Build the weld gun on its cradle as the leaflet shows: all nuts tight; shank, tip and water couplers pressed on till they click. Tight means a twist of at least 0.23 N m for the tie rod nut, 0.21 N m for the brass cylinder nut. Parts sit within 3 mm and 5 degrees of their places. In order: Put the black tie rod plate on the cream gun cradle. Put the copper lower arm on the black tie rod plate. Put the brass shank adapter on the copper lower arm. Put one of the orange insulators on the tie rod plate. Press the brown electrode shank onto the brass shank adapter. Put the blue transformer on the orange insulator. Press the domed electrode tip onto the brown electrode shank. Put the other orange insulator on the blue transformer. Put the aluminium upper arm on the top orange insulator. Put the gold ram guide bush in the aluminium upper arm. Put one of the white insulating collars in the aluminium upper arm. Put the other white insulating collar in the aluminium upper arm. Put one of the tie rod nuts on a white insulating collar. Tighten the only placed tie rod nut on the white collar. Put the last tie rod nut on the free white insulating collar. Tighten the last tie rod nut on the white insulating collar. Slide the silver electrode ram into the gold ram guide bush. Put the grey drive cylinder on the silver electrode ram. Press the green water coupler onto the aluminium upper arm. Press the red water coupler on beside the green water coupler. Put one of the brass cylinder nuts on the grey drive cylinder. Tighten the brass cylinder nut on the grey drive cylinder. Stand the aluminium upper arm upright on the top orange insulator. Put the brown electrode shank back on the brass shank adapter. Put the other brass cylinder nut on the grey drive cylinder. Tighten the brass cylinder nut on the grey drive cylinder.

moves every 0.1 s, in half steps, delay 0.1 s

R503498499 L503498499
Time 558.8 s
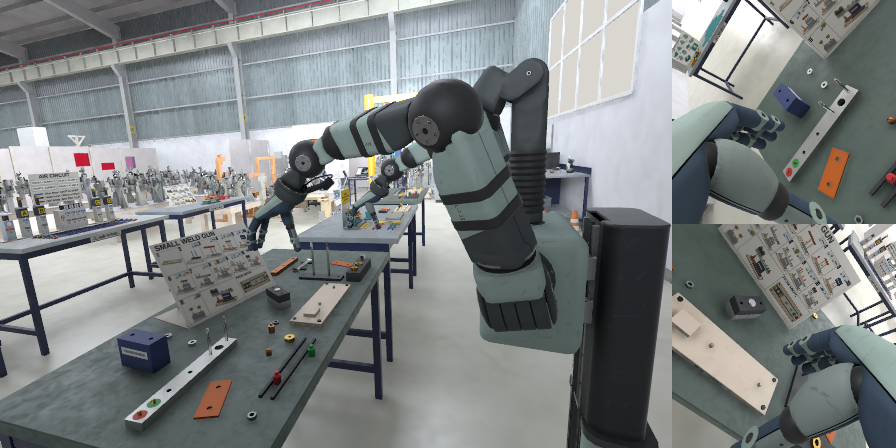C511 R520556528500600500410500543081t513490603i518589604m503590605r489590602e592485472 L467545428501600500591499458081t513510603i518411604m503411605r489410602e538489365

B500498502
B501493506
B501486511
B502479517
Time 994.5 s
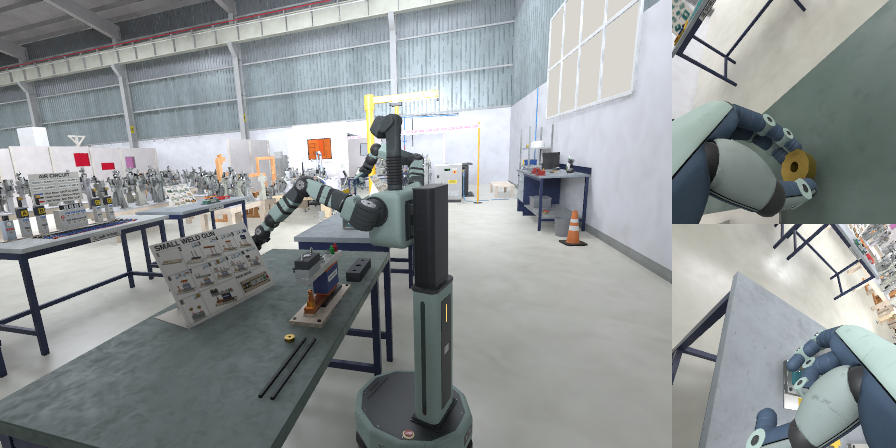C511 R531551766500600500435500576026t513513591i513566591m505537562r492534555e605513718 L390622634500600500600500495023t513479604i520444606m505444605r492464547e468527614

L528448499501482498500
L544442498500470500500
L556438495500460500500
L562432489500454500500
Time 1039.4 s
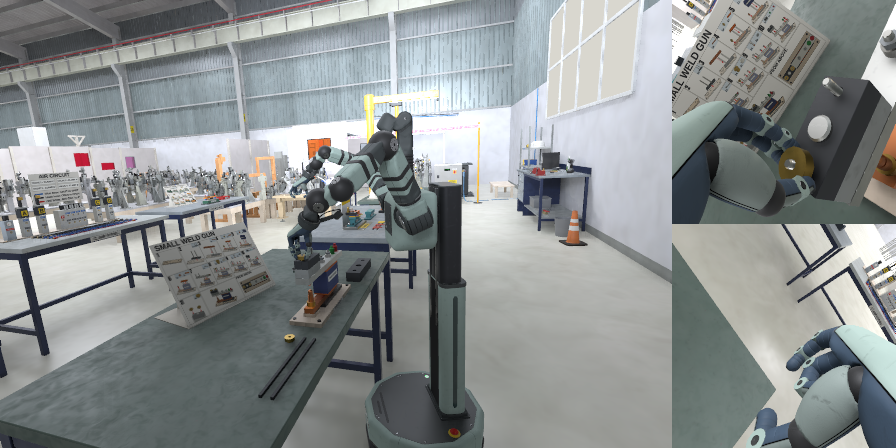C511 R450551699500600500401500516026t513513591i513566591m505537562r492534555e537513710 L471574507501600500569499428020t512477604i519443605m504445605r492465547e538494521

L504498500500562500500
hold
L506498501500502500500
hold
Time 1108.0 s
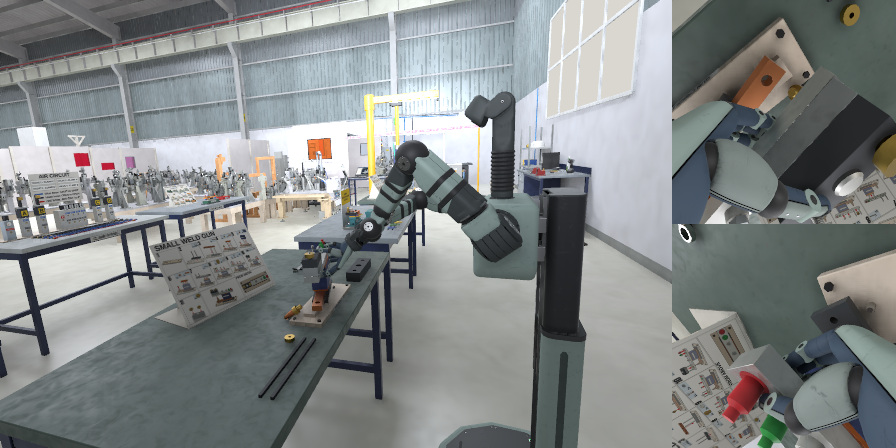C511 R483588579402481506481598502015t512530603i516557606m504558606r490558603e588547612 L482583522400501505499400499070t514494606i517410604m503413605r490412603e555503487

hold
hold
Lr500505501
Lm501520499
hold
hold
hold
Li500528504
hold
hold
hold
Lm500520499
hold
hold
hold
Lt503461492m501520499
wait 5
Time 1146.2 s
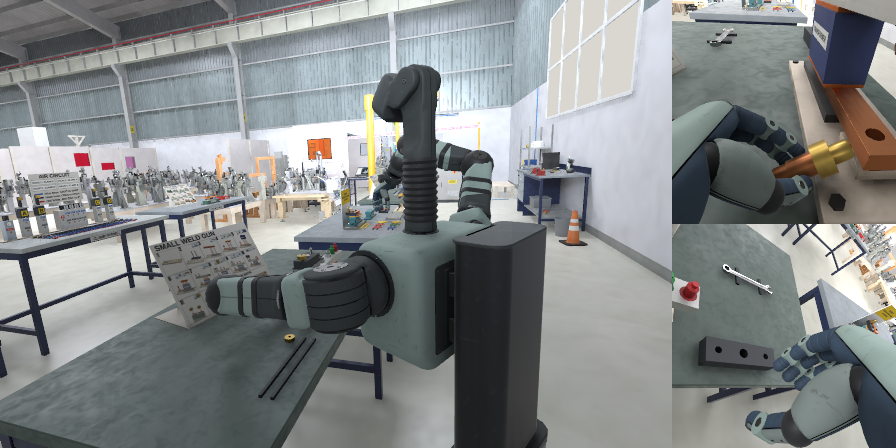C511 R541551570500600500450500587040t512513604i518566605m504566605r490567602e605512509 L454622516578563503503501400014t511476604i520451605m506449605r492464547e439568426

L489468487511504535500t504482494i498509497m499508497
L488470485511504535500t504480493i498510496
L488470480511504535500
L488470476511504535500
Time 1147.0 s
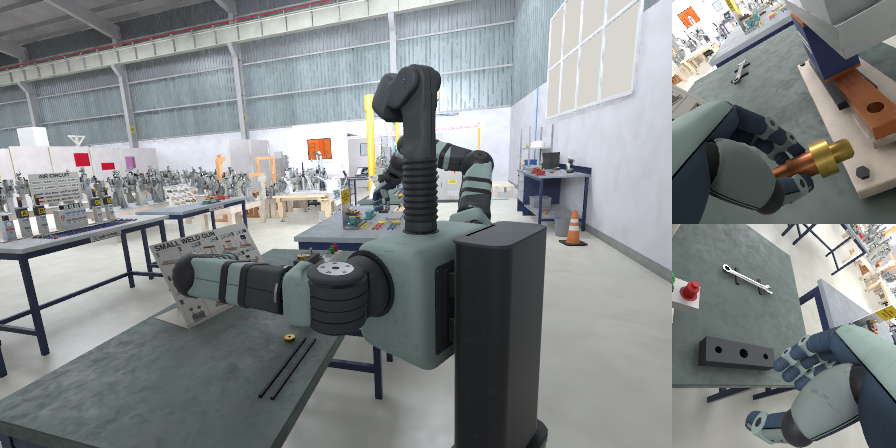C511 R541550570500600500450500587040t512513604i518566605m504566605r490567602e605512509 L448611509537592512491517402013t512475604i521451605m505449605r492464547e430551411

L505480460511504535500
L510482458511504535500e491482457
L516484456511504535500e492490460
L523484456511504535500e494488463
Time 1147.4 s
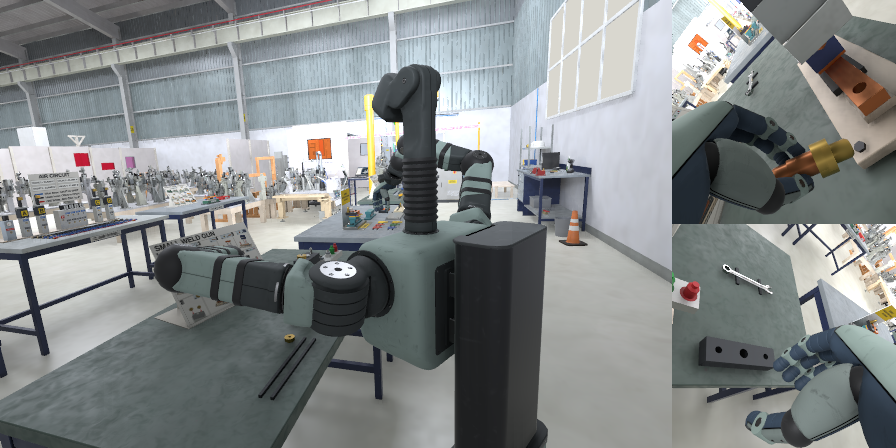C511 R541550570500600500450500587040t512513604i518566605m504566605r490567602e604512509 L448607501512597520483522404013t512475604i521451605m505449605r492464547e427545401

L529488457511506535500e497484467
L534492457511506535500
L536492460512504533500t505481493i497511496m500507497
L540494462512504533500
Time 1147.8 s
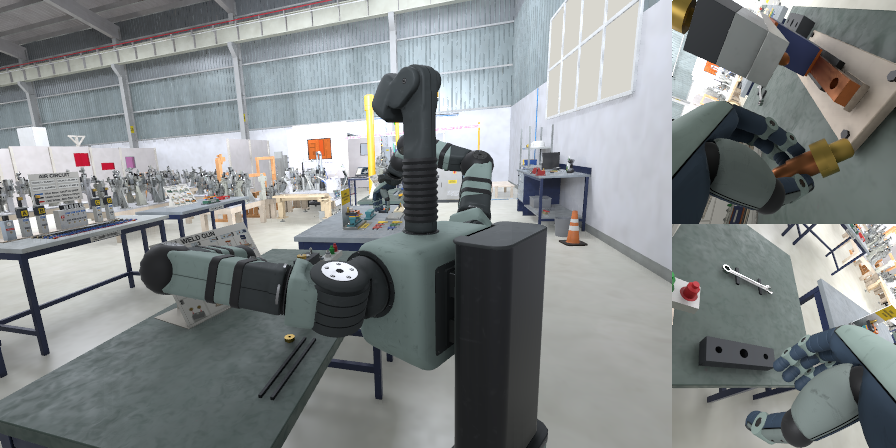C511 R541551570500600500450500587040t512513604i518566605m504566605r490567602e604512509 L453604493486595529472524407013t512475604i521451605m505449604r492464547e427542393

L544496467511504535500
L546498472511504535500
L549500480511504535500
L549502485511504535500t501481493e507506551
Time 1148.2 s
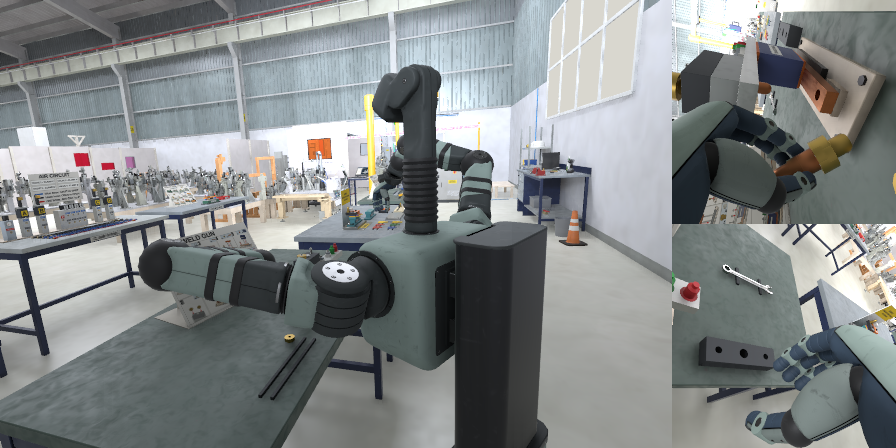C511 R541550570500600500450500587040t512513604i518566605m504566605r490567602e604512509 L461603486463585538463524410013t515475604i520450606m505450604r492464547e427541394

L548504491511504535500e512510560
L547504495511504535500e519508577
L544506502510504537500e527520586
L542504510511504535500e523558577
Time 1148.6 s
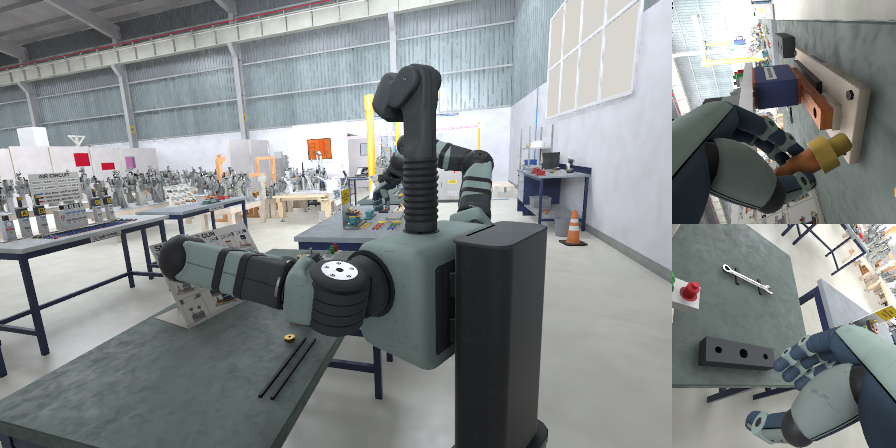C511 R541550570500600500450500587040t512513604i518566605m504566605r490567602e604512509 L471604484444569546454520414013t515475604i520450606m505450604r492464547e430542407

L538504517513504536500t500481494m500506498e527560570
L532504521513504536500e538532574
L526504527513504536500e550504578
L526506533511504535500e558490575
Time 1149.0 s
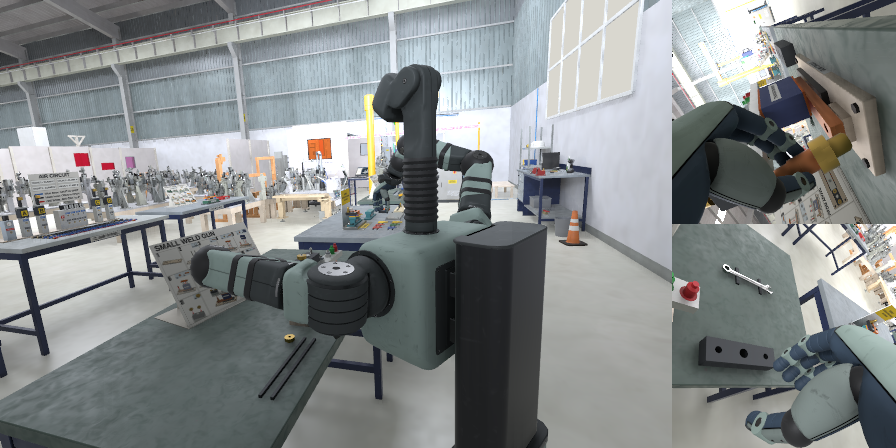C511 R541551570500600500450500587040t512513604i518566605m504566605r490567602e604512509 L478604489430547554446514417013t514475604i520450606m505449605r492464547e436552424

L520506540511504535500
L514506543511504535500
L507504542510502528500
L505504539506502519500
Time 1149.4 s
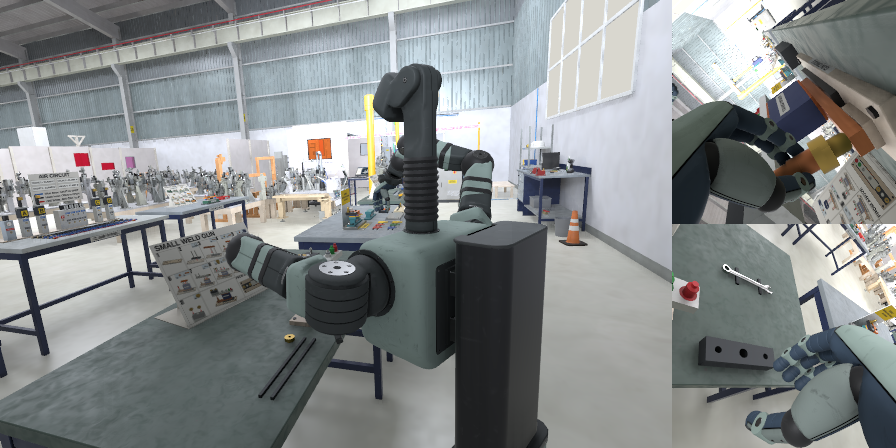C511 R541551570500600500450500587040t512513604i518566605m504566605r490567602e604512509 L483605498423522559440506420013t514475604i520450606m505449605r492464547e450549439

L503502533
L504502527501500503500
L503500520
L502500514
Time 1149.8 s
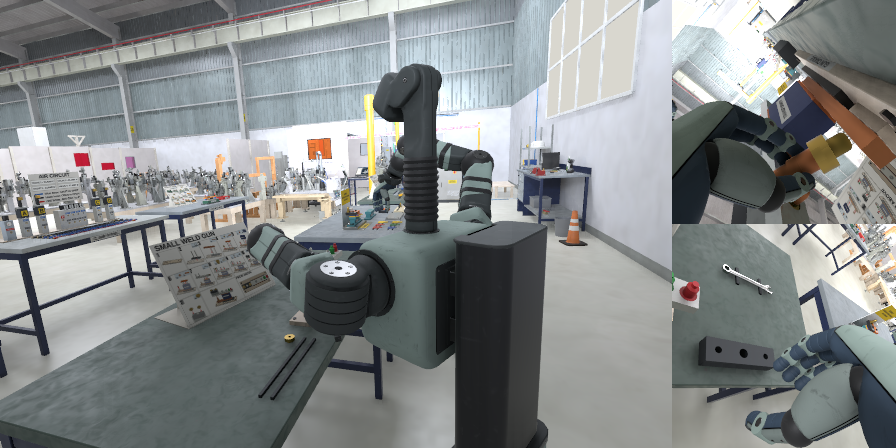C511 R541551570500600500450500587040t512513604i518566605m504566605r490567602e604512509 L484606506422513561439503421013t514475604i520450606m505449605r492464547e459546446

L501498507
hold
hold
L497496496
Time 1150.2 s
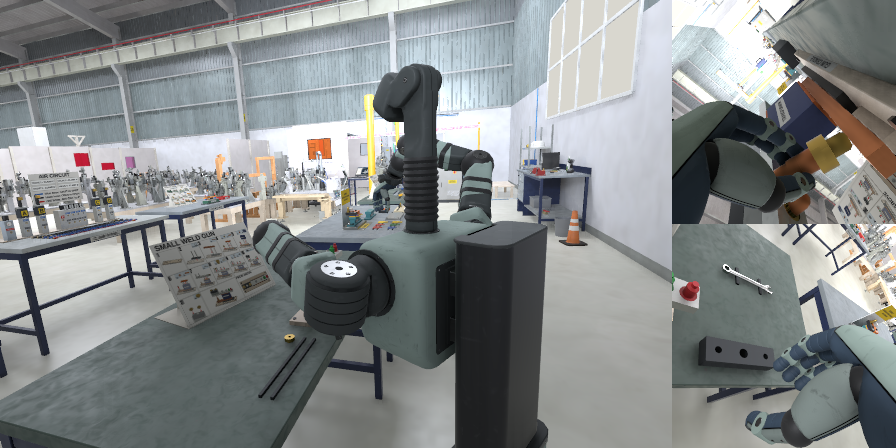C511 R541551570500600500450500587040t512513604i518566605m504566605r490567602e604512509 L484606509422514560439503421013t514475604i520450606m505449605r492464547e462545447

L496494500503500499500
L491494504
L488496505503500499500t500481493m499507497
L487496507504500497500
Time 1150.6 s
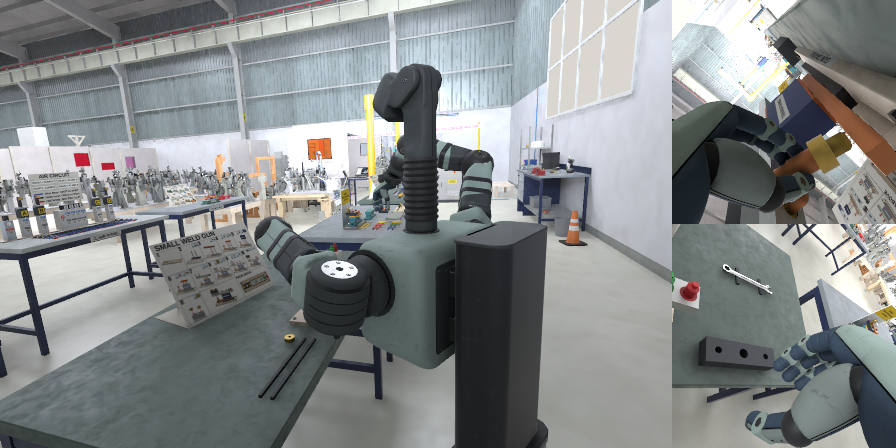C511 R541550570500600500450500587040t512513604i518566605m504566605r490567602e604512509 L482606510422513561439505421013t514475604i520450606m505449605r492464547e463542447

L487496507
L487496507502498496500
L488498505
L487498504504500497500
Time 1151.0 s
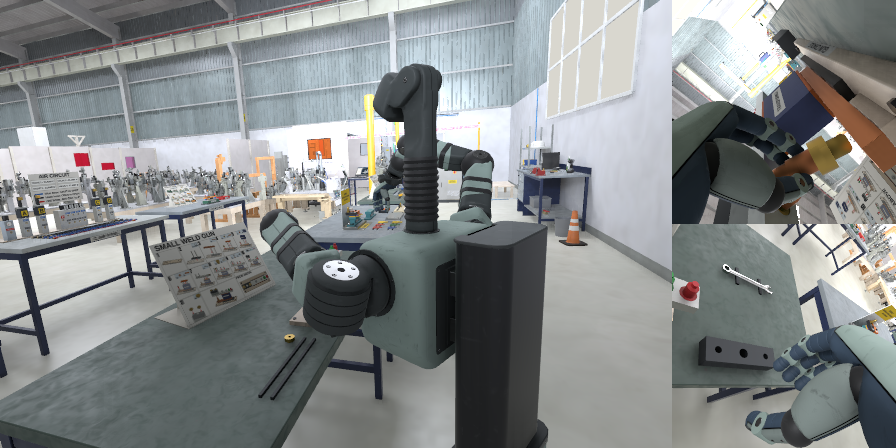C511 R541551570500600500450500587040t512513604i518566605m504566605r490567602e604512509 L480606512421514560440507420013t512474604i520450606m505449605r492464547e466538448

L488496505
L491496504503500499500
L492498503501500498500
hold
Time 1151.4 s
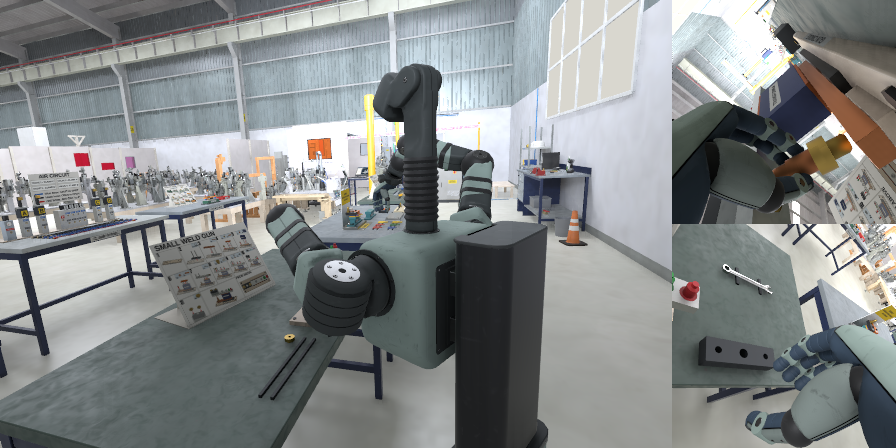C511 R541551570500600500450500587040t512513604i518566605m504566605r490567602e604512509 L477606514422514561440510421013t512474604i520450606m504449605r492464547e470536449

hold
hold
hold
L503498495502498496500
L505500496504498493500
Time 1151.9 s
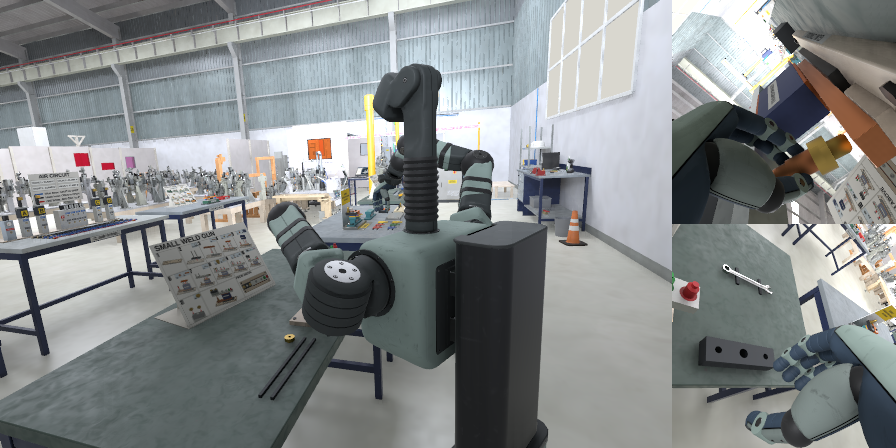C511 R541551570500600500450500587040t512513604i518566605m504566605r490567602e604512509 L477606514422514561440510421013t512474604i520450606m504449605r492464547e471535449

L502502496
L502502496501500498500
L502502496501500498500
L499502497499500497500
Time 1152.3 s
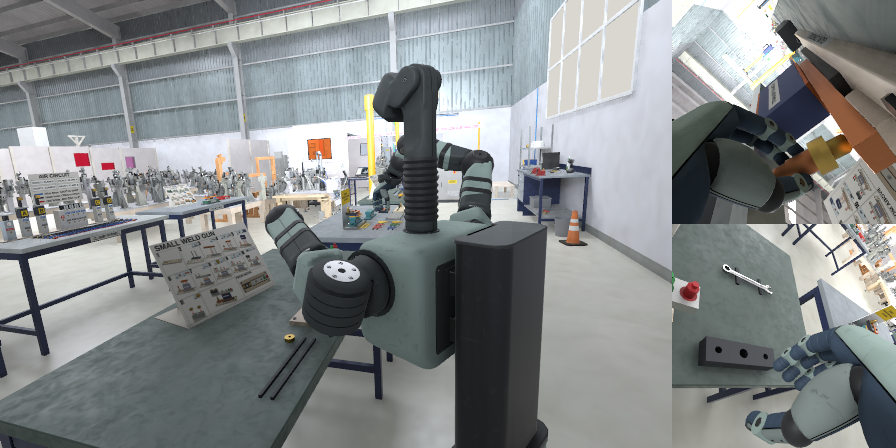C511 R541551570500600500450500587040t512513604i518566605m504566605r490567602e604512509 L477606514422516560441513420013t512474604i520450606m504449605r492464547e469536449

L499502497
L499500497497500496500
L499500497
hold
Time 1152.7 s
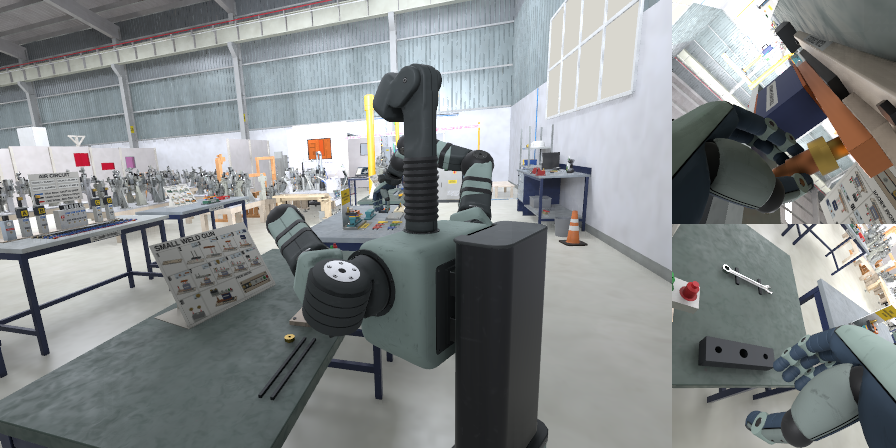C511 R541551570500600500450500587040t512513604i518566605m504566605r490567602e604512509 L477607514422519560441513420013t512474604i520450606m504449605r492464547e470535449

hold
hold
L499496497498500495500
L498496499497500489500
L496498500495500488500
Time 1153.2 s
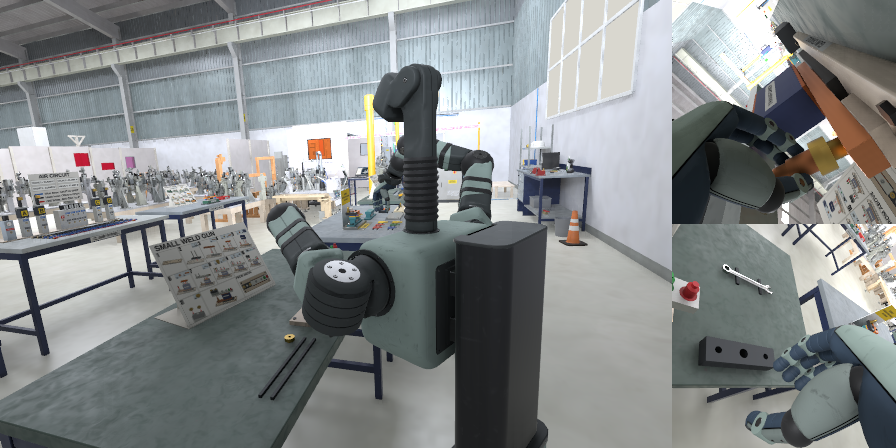C511 R541551570500600500450500587040t512513604i518566605m504566605r490567602e604512509 L477607514423521560442514420013t512474604i520450606m504449605r492464547e470534449

L496498500492500489500
L496498500492500489500
L496498500492500489500e506476492
L496498500492500489500
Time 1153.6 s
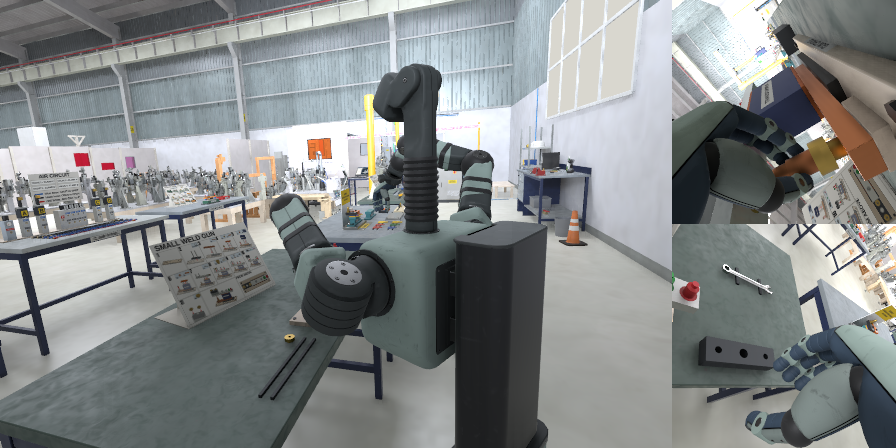C511 R541551570500600500450500587040t512513604i518566605m504566605r490567602e604512509 L476608515425530559443514419013t512474604i520450606m504449605r492464547e473529448

L496498500494500490500
L498498499496500495500
hold
hold
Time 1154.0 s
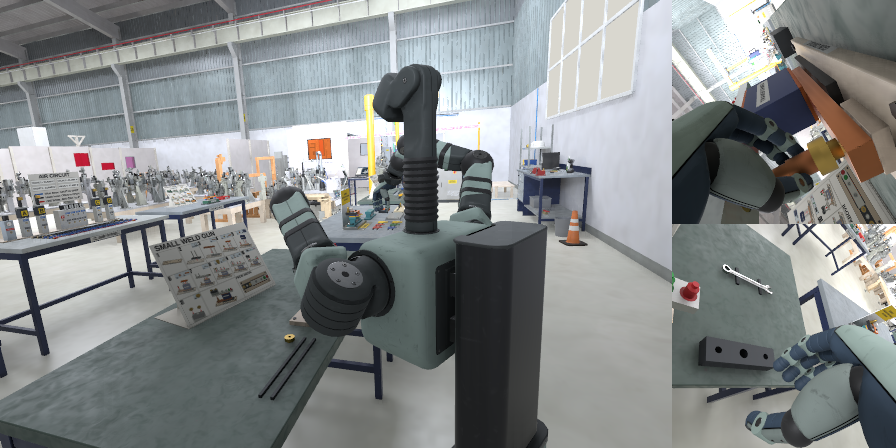C511 R541550570500600500450500587040t512513604i518566605m504566605r490567602e604512509 L475608515427538557444514419013t512474604i520450606m504449605r492464547e474525447

hold
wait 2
L499498497
hold
hold
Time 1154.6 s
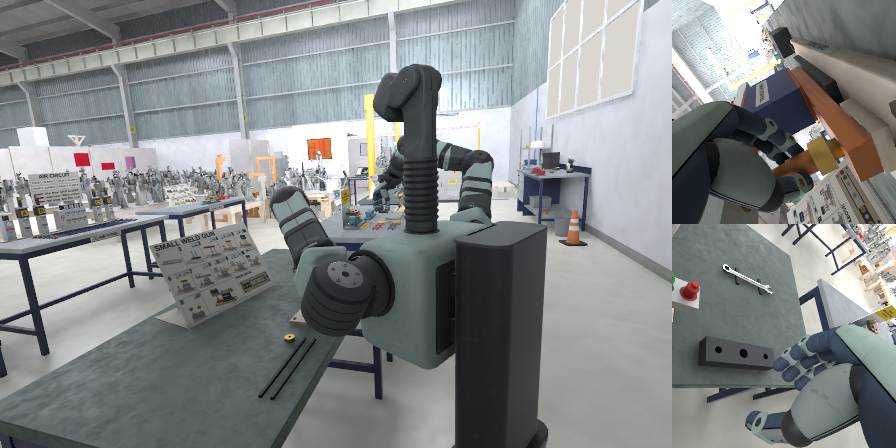C511 R541551570500600500450500587040t512513604i518566605m504566605r490567602e604512509 L475608516427538557444514418013t512474604i520450606m504449605r492464547e474525447

L502502496e491506500
L502504496e487510500
L499504497t503482493e491510500
L499504497e495510502
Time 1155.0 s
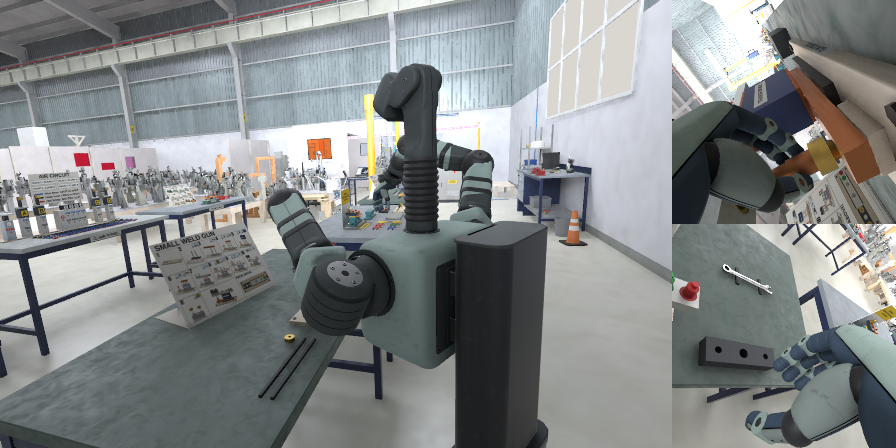C511 R541551570500600500450500587040t512513604i518566605m504566605r490567602e604512509 L475609516427538557444514418013t512474604i520450606m504449605r492464547e472526446

L502504496e497504501
L502502496
L502502496
hold
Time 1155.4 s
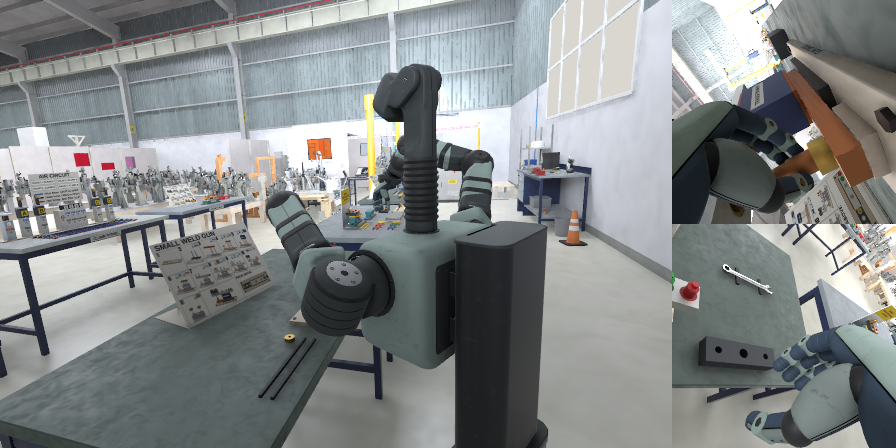C511 R541550570500600500450500587040t512513604i518566605m504566605r490567602e604512509 L475610515427538557444514418013t513475604i520450606m504449605r492464547e471528446

L499500497
hold
hold
Lt502483494
Lt501492498i499506498m500503499
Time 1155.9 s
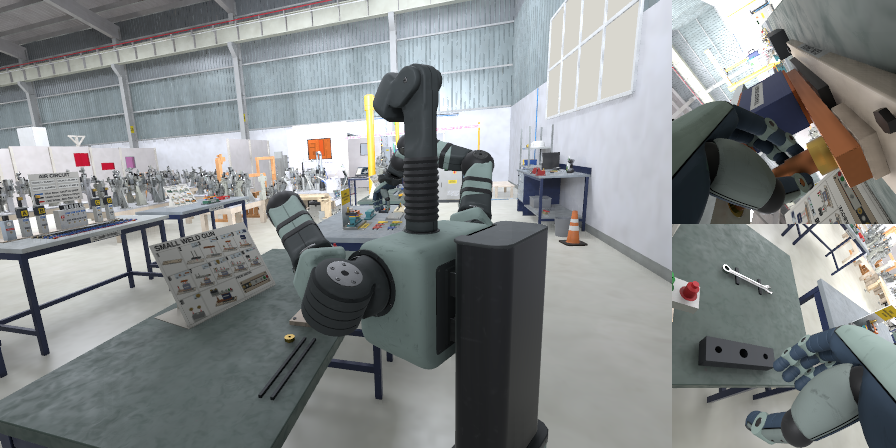C511 R541551570500600500450500587040t512513604i518566605m504566605r490567602e604512509 L475610516427538557444514418014t513475604i520449606m504448605r492464547e471528447

Lt501500500i500499500m500500501
Lt500501500m500499500
Li500499500
L499500497t500501500m500499499
Lt500501500i500499500m500499500
Lt500504500i500496500m500496500
Lt500503500
Lt500501500r500501501
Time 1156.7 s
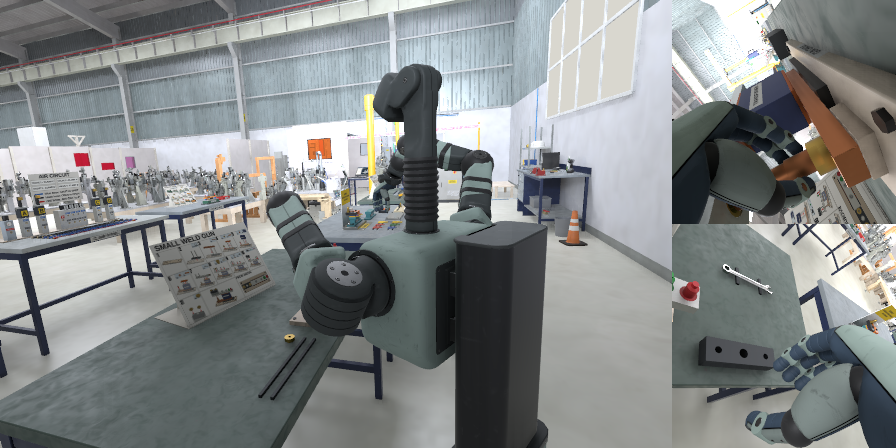C511 R541551570500600500450500587040t512513604i518566605m504566605r490567602e604512509 L475611516427538557444514418021t512479604i520445606m504444605r492464547e471528447

Lt500499500i500498499r500501504
L502498496t500502500i500495499m501497500r500501505
L505496494t500506501i500492500m501493500r500500505
L506496492t500508500i500491500m501492500r500501505
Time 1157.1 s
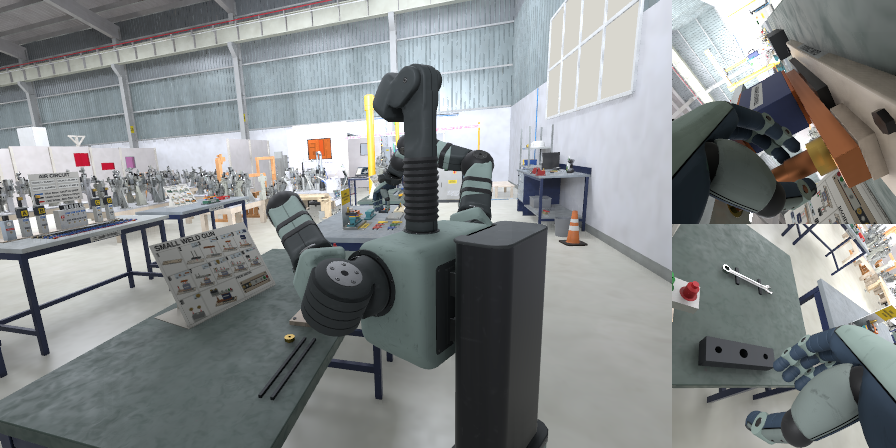C511 R541550570500600500450500587040t512513604i518566605m504566605r490567602e604512509 L475610515427538557444514418026t512480604i520441605m505441605r492465551e471528447

L507494490m500494500
L510492489
L511494488
L511496488499500497500
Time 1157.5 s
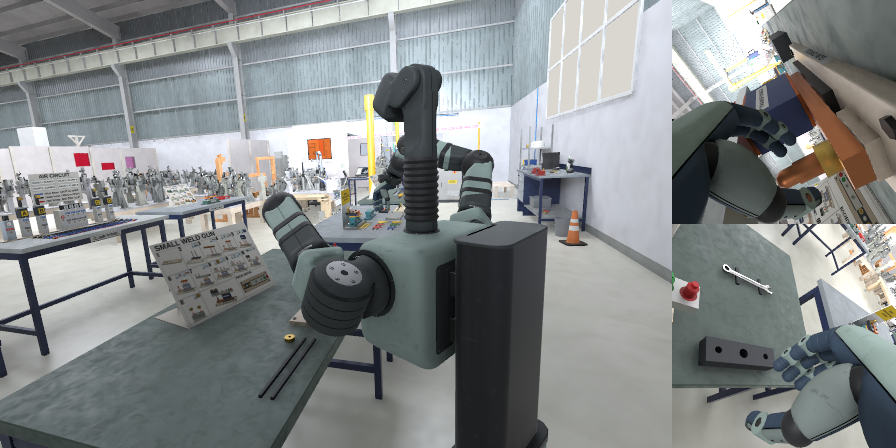C511 R541550570500600500450500587040t512513604i518566605m504566605r490567602e604512509 L477609514427538557444514418040t512487604i520434605m505434605r492466555e469529446

L510500485494502495500
L508504480488502492500
L508506472486500488500
L508510463481498484500
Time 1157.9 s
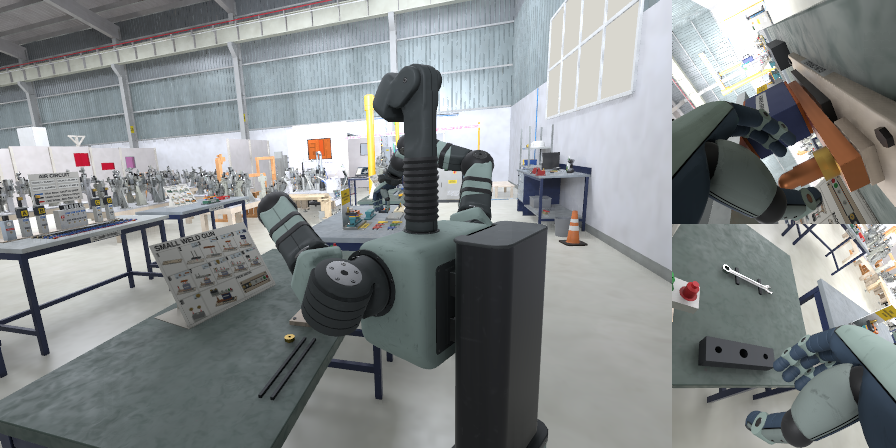C511 R541551570500600500450500587040t512513604i518566605m504566605r490567602e604512509 L479610511429545555444511418041t512487604i520434605m505434605r492466555e467528444

L507512456477498479500
L505510455479494476500
L502508456480492474500
L501510455480490474500e465500473
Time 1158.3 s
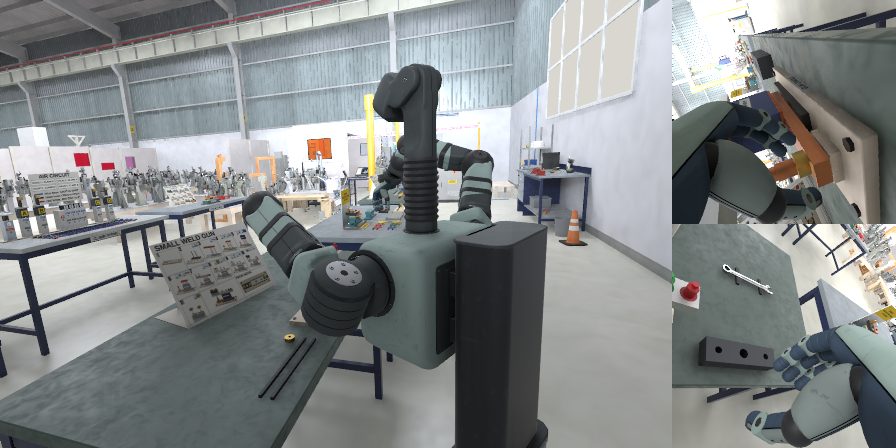C511 R541550570500600500450500587040t512513604i518566605m504566605r490567602e604512509 L481613501437564544448507415041t512487604i520434605m505434605r492466555e460527440

L499506459482488473500
L495506461485486472500
L492504464487484473500
L491502466487482473500
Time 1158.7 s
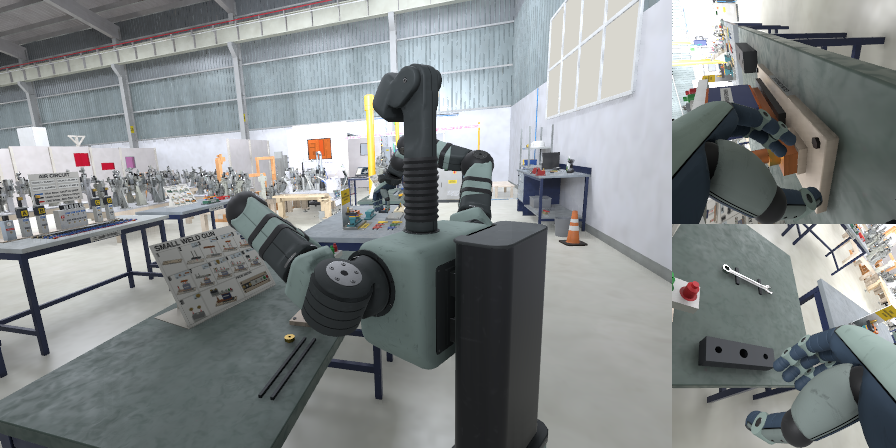C511 R541551570500600500450500587040t512513604i518566605m504566605r490567602e604512509 L480616493448580530457506410041t512487604i520434605m505434605r492466555e453526433

L491502470490482472500
L486502475492480471500
L482502475492478471500
L478502477491478473500
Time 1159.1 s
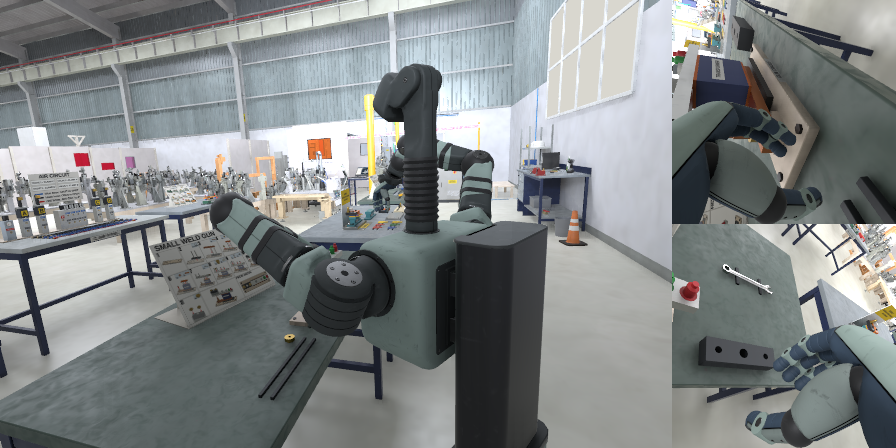C511 R541551570500600500450500587040t512513604i518566605m504566605r490567602e604512509 L478617486463592516473506404041t512487604i520434605m505434605r492466555e446525427

L476502481493476474500
L472502485496474473500
L469502486495474475500e468518461
L465502489497474476500
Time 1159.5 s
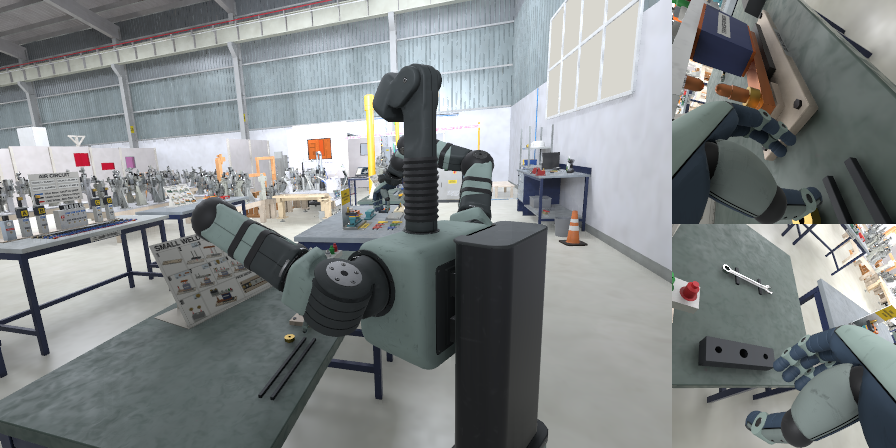C511 R541551570500600500450500587040t512513604i518566605m504566605r490567602e604512509 L473618483480598506492505400041t512487604i520434605m505434605r492466555e440527419

L460502491498472479500
L460500491497472480500
L463500492497476485500
L469500495499482488500
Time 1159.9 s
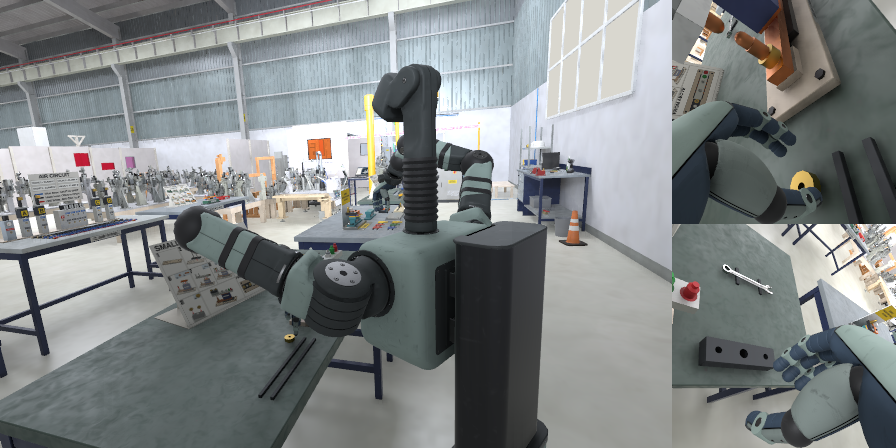C511 R541550570500600500450500587040t512513604i518566605m504566605r490567602e604512509 L465618481495600501513502401041t512487604i520434605m505434605r492466555e435530411

L477500497499486493500
L486498497500492496500
hold
hold
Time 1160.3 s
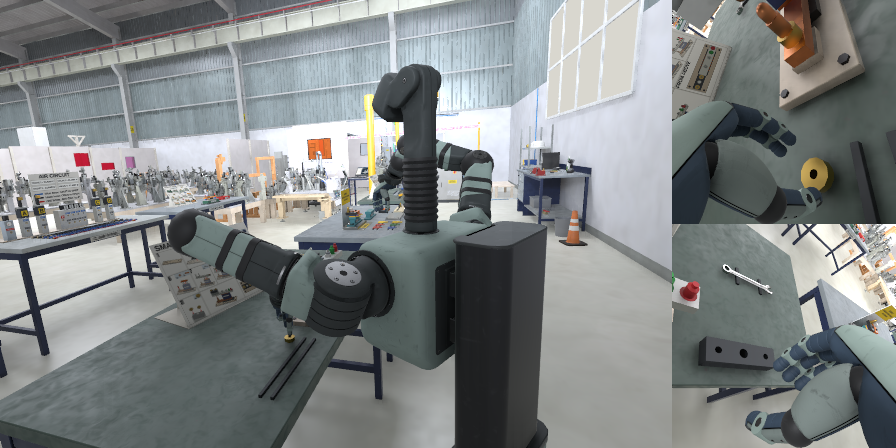C511 R541550570500600500450500587040t512513604i518566605m504566605r490567602e604512509 L460618481501600500522500402041t512487604i520434605m505434605r492466555e434530408

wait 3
L501500498
hold
hold
L499502497
L497516496
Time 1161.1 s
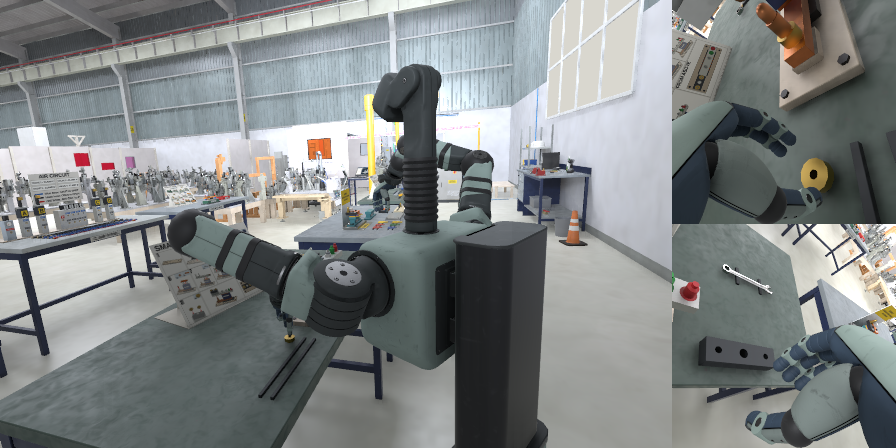C511 R541550570500600500450500587040t512513604i518566605m504566605r490567602e604512509 L461619481500600500522500402041t512487604i520434605m505434605r492466555e433530408

L497530496499498502500
L498524495
L499508497
L499510497
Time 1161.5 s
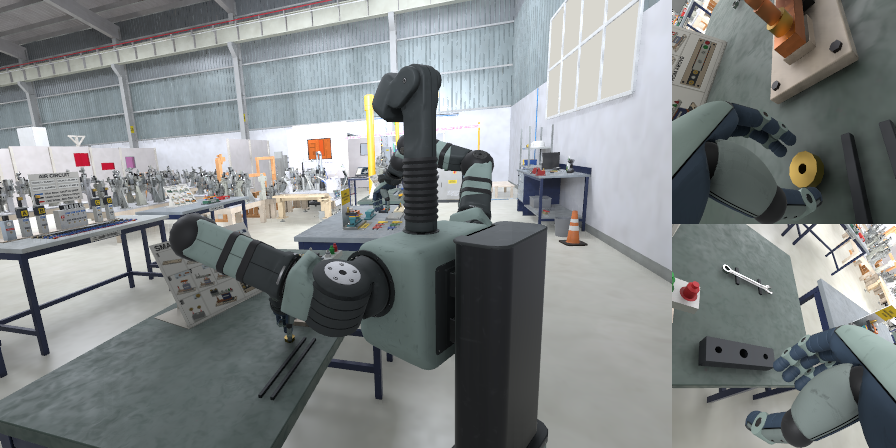C511 R541551570500600500450500587040t512513604i518566605m504566605r490567602e604512509 L460623480500600500522500403041t512487604i520434605m505434605r492466555e433533410

L499516497t500498501i500502500m500502500
L501512498t500495501i500505500m500505500
L501504498t500495500m500505500
Lt500495500i500505500m500505500
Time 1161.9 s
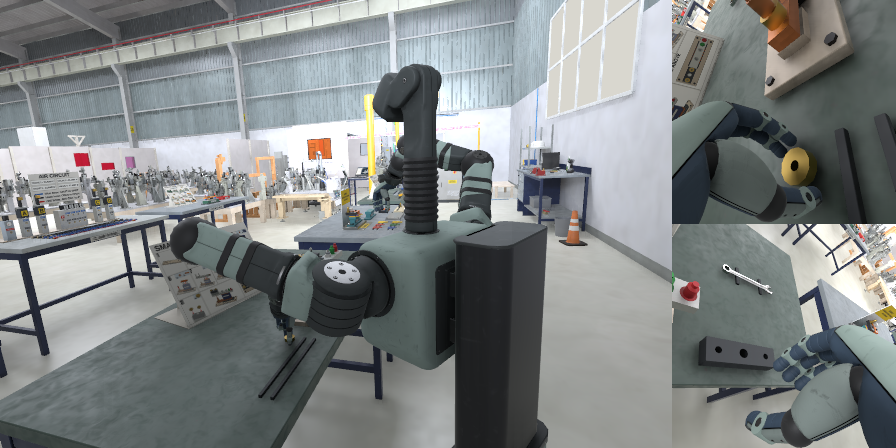C511 R541550570500600500450500587040t512513604i518566605m504566605r490567602e604512509 L460626480500600500522500403037t512485605i520436605m505436605r492466555e433535410

Lt500495500i500505500m500505500
Lt500496500i500505500m500505500
Lt500495500i500505500m500505500
L499500497t500499500i500501500m500505500
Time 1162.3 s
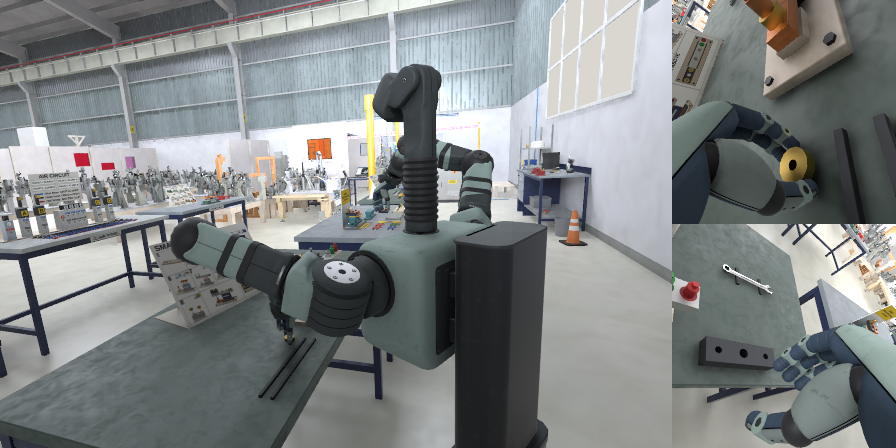C511 R541550570500600500450500587040t512513604i518566605m504566605r490567602e604512509 L460626480500600500522500403025t512480605i520442605m505442605r492466555e433535410

Lt501496499i500501499m500502499
Lt501491498i499503499m500503498r500500499
Lt501487497i499505499m500504498r500500497
hold
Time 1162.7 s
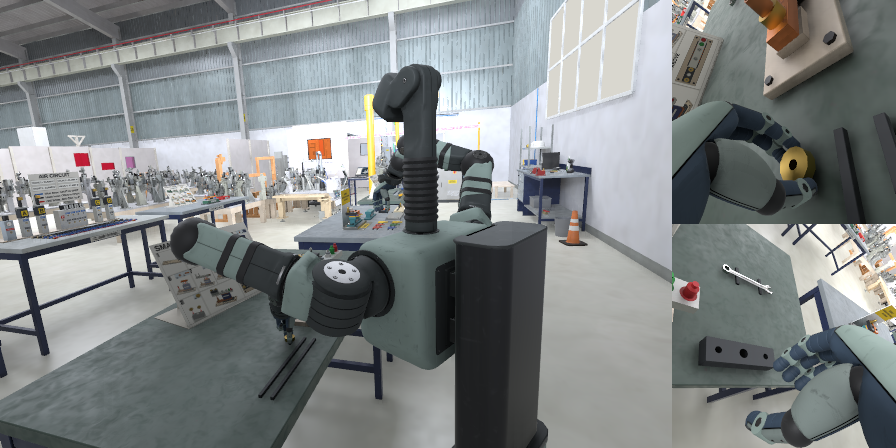C511 R541550570500600500450500587040t512513604i518566605m504566605r490567602e604512509 L460626480500600500522500403023t513479605i520443605m505444605r492466554e433535410

Li499507499m500505498
L501496498r500500498
L501488498r500500498
L500478496
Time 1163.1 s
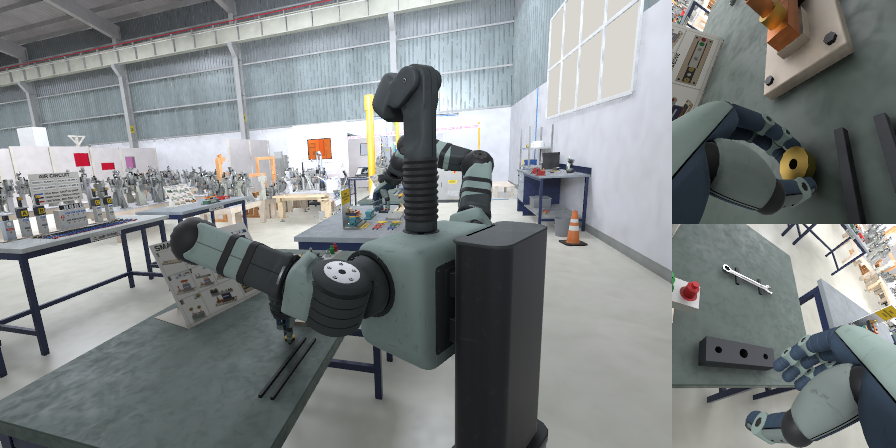C511 R541551570500600500450500587040t512513604i518566605m504566605r490567602e604512509 L460626480500600500522500403022t513478605i520443606m505444605r492466551e433535410

L498468495500498500500r500500498
L496458491500492500500
L485452481500480500500
L477450470500468500500r500499498e505468478
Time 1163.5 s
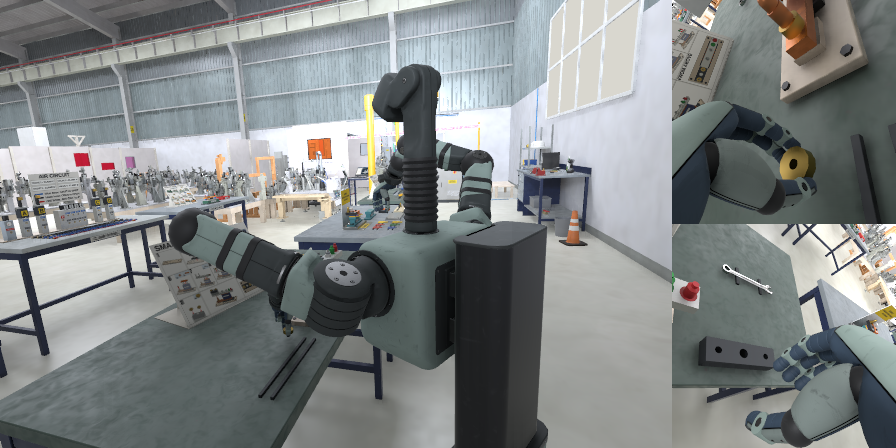C511 R541550570500600500450500587040t512513604i518566605m504566605r490567602e604512509 L459618479500600500527500404022t513478605i520443606m505444605r492466549e434530408

L470452462500458500500e508464480
L464454457500452500500e518456487
L460450450500446500500
L456446446500440500500r499499499
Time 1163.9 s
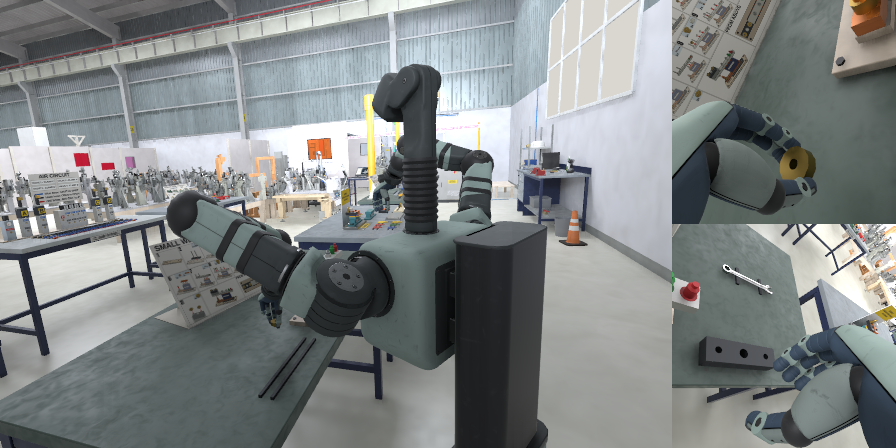C511 R541550570500600500450500587040t512513604i518566605m504566605r490567602e604512509 L452608471500600500556500417022t513478605i520443606m505444605r492465547e436521404

L453442442500436500500
L452440441500434500500e538444484
L452440441500434500500e553434485
L450438440500432500500e558434483
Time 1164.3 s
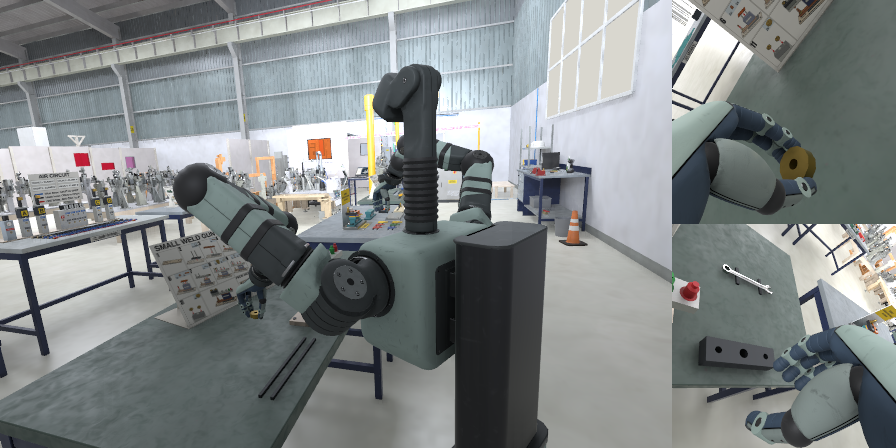C511 R541550570500600500450500587040t512513604i518566605m504566605r490567602e604512509 L441595459500600500588500453022t513478605i520443606m505444605r491464546e443510400

L452438441500432500500e557444482
L450438440498432499500e557452486
L450440440498434499500e552460491
L452440441500436500500e551466497
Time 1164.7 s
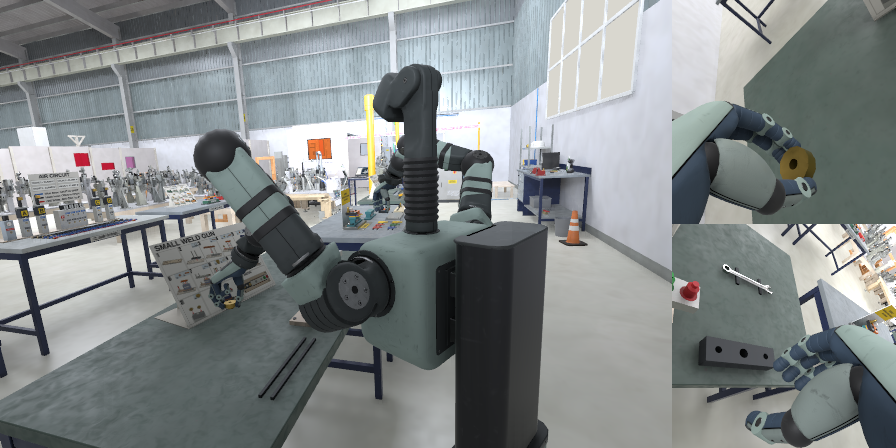C511 R541550570500600500450500587040t512513604i518566605m504566605r490567602e604512509 L430582447500600500600500502022t513478605i520443606m505444605r491464546e455497395

L453442442500438500500e551470506
L456444446500440500500e545478514
L460448450500444500500e540486523
L463452454499450502500e540488532
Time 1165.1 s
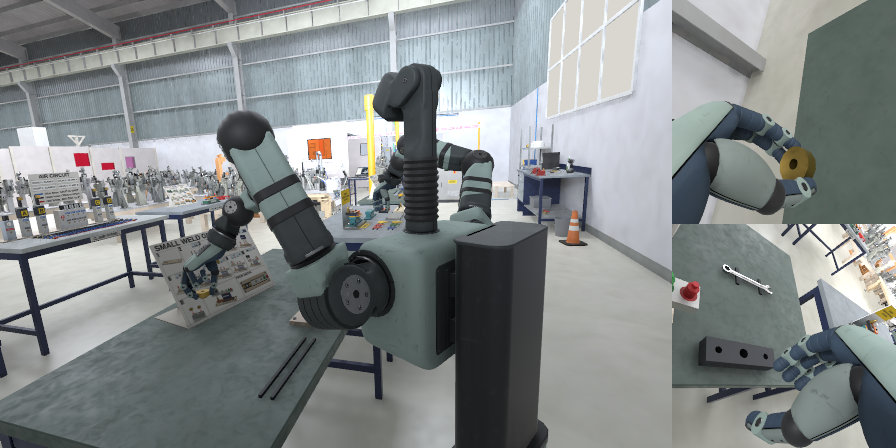C511 R541551570500600500450500587040t512513604i518566605m504566605r490567602e604512509 L421570435500600500588499547022t513478605i520443606m505444605r491464546e466490394

L466456458499454502500e537492537
L469464464500460500500e532498539
L482478477500476500500e518500527
L494492490e504500513
